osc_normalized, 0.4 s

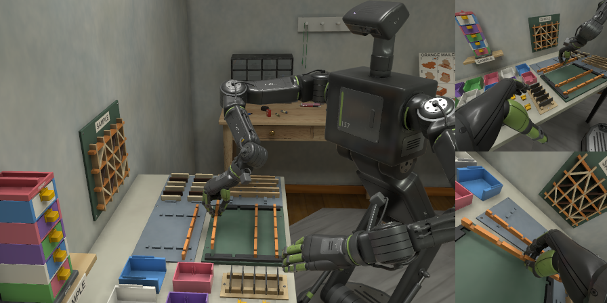R 531 -153 61, 2 -6 -100, 80 -60 5, 2, tips 15 37 124, 24 55 125, 6 55 125, -9 35 63, -21 41 53. L 534 272 146, -26 -46 -85, -70 70 -16, 96, tips 15 12 123, 21 -106 124, 4 -106 125, -13 -107 122, -28 -104 102. Base. Camera 1103 815 731, -50 -78 -38, -84 54 -2

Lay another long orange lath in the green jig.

[-0.263, 0.208, -0.043, -0.013, 0.006, 0.006, 1.00, 0.000, 0.000, 0.000, 0.000, 0.000, 0.000, 0.000, 0.000, 0.000, 0.000, 0.000, 0.000, 0.000, 0.000, 0.000, -0.001, 0.003, 0.000, 0.000, 0.000, 0.000, -1.00, 0.000, 0.000, 0.000, 0.000, 0.000, 0.000, 0.000, 0.000, 0.000, 0.000, 0.000, 0.000, 0.000, 0.000, 0.000, 0.000, 0.000, 0.000]
